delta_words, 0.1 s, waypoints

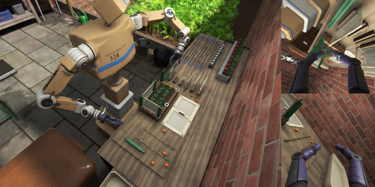R -95 838 407, 94 0 -35, -22 -78 -58, 38, tips 0 -28 146, 0 27 147. L 337 875 1024, -35 76 -55, 91 41 -2, 22, tips 0 20 146, 0 -19 146. Base. Camera 1073, 3 79 61, 100 -4 0

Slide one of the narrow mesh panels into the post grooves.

R near 1 tipaway 1 open 1t500499500i500500500 L right 7 down 2 away 4 tipnear 2 cw 15 tipright 11 open 1t500500500i500500500 B500500500
